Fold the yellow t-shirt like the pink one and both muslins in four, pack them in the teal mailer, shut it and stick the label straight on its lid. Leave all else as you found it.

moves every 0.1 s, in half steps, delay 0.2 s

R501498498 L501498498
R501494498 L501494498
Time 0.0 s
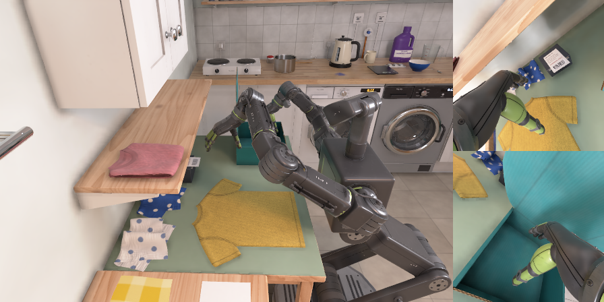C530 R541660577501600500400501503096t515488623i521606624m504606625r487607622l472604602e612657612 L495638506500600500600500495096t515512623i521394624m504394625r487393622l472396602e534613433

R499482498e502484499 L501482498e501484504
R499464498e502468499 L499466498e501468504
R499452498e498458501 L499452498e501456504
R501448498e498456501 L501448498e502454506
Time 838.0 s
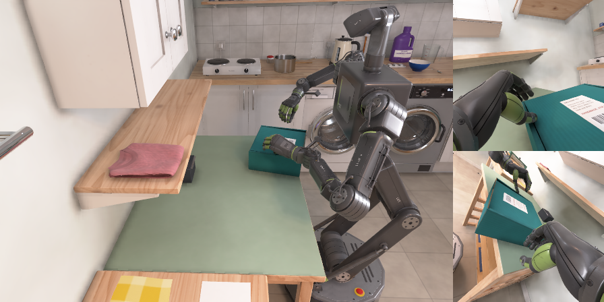C530 R580669624479594473443466425022t515529624i521565625m504565625r487566622l472567609e668599656 L545659544464557574568570479034t507488626i521438625m504439625r488438621l472436609e588645427

Lt506483499
Lt505487498
Lt503493499
hold
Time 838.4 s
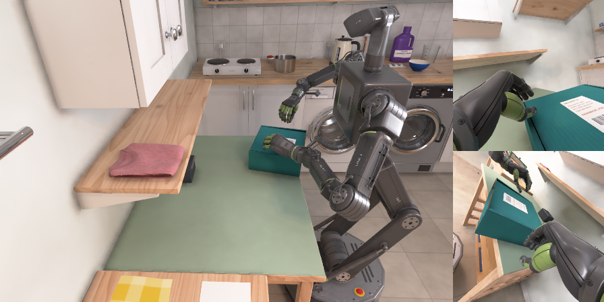C530 R580669624479594473443466425022t515529624i521565625m504565625r487566622l472567609e668599656 L545659544463557574568570479019t513472625i521438625m504439625r488438621l472436609e588645427

hold
hold
R498500492500502500500 L504500482
R495502489 L506500469
R494502485500502500500 L507500463
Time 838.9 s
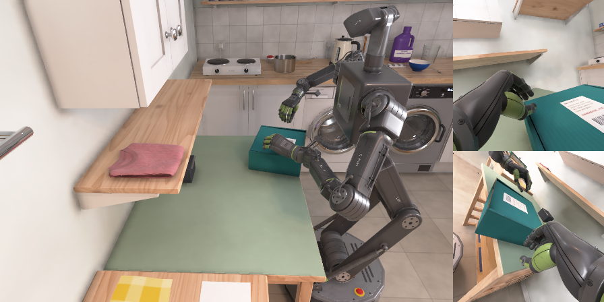C530 R580669624479594473443466425022t515529624i521565625m504565625r487566622l472567609e668599656 L545659544463557574568570479014t515468624i521438625m504439625r488438621l472436609e588645427

R496502485498504501500 L507498465
R496502486 L505498465
R494502487500504500500 L505500465e517478472
R492502488500504500500 L507500465
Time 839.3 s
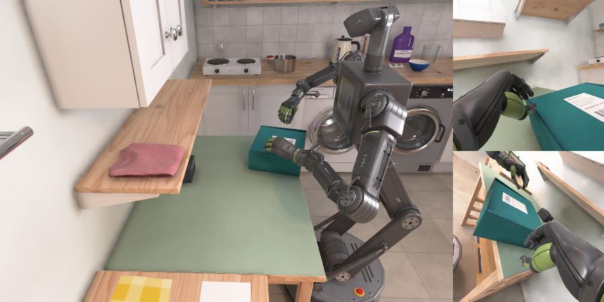C530 R579670622478594473441465427022t515529624i521565625m504565625r487566622l472567609e667599657 L546659537463557574568571479014t515468624i521438625m504439625r488438621l472436609e593642421

R494502485 L506500467
R490502480501502502500 L504510478
R489504474 L501518489
R486506473500500500500 L498522494
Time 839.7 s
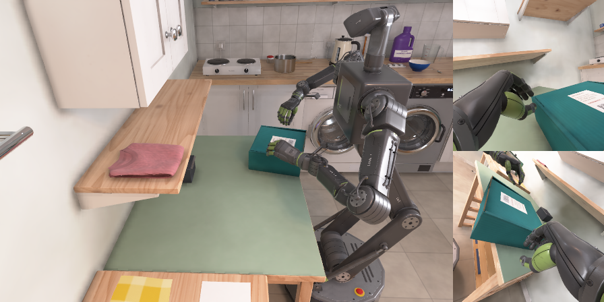C530 R577671619478594473440465428022t515529624i521565625m504565625r487566622l472567609e666599657 L547659530463557574568571479014t515468624i521438625m504439625r488438621l472436609e597638416

R487504475 L497520497
R493502483 L499512498
hold
hold
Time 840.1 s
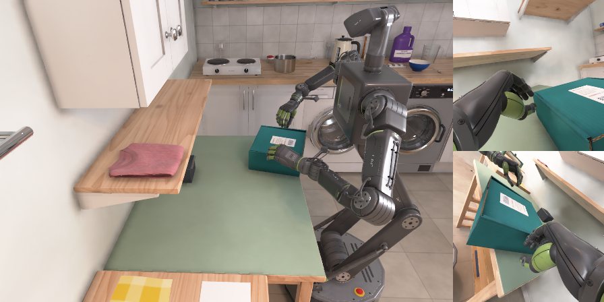C530 R575672614477593473440465429022t515529624i521565625m504565625r487566622l472567609e662599659 L547663529463557574568571479014t515468624i521438625m504439625r488438621l472436609e599639416

hold
hold
hold
R498498499
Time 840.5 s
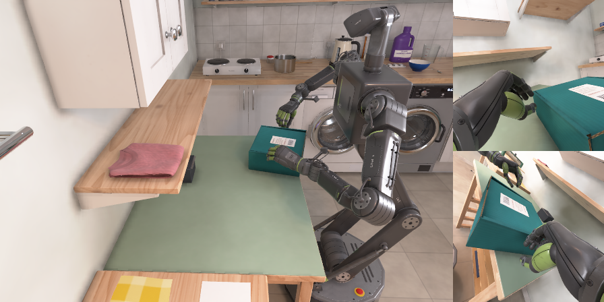C530 R575672613477593473440465429022t515529624i521565625m504565625r487566622l472567609e662599659 L547664529463557574568571479014t515468624i521438625m504439625r488438621l472436609e600639416

R496498499
hold
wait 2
R501500498 L500510500
R501502496 L501522502
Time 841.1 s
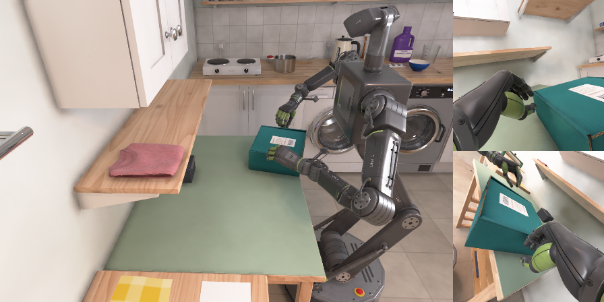C530 R574672614477593473440465429022t515529624i521565625m504565625r487566622l472567609e661599659 L547664529463557574568571479014t515468624i521438625m504439625r488438621l472436609e600639416

R498504494 L501526502
L502524501
R501502496 L501524502
R501502496 L501524502
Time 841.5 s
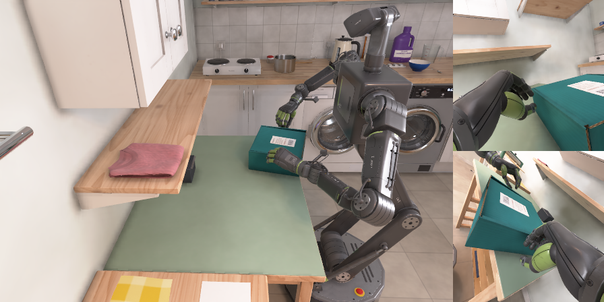C530 R574673613477593473440465429022t515529624i521565625m504565625r487566622l472567609e661599660 L547667529463557574568571479014t515468624i521438625m504439625r488438621l472436609e600641417

R499502496 L501526502e496508507
R499502496 L503524503e496508507
R498502494 L501518504
R498500492 L501514504
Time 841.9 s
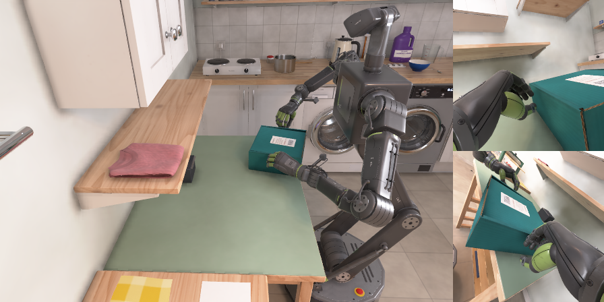C530 R574674612477594473440465429022t515529624i521565625m504565625r487566622l472567609e660600660 L548673530463557574568571479014t515468624i521438625m504439625r488438621l472436609e601643419

L501510504
R500500494 L503508503
L502506501
hold
